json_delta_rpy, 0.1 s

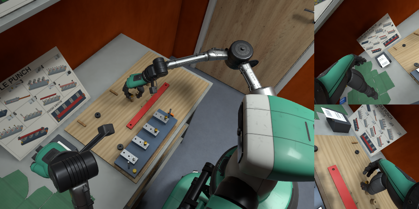R 604 -104 953, 0 0 -100, 87 49 0, 25, tips 14 27 124, 24 67 126, 6 67 125, -10 40 66, -21 39 59. L 491 338 1221, 0 0 -100, -100 0 0, 96, tips 15 12 123, 21 -106 124, 4 -106 125, -13 -107 122, -28 -104 102. Base. Camera 228 393 1813, 25 -50 -83, -83 -55 8

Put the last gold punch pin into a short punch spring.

{"right": {"position": {"x": 7.3, "y": -6.4, "z": -7.8}, "grip": 0.25}}
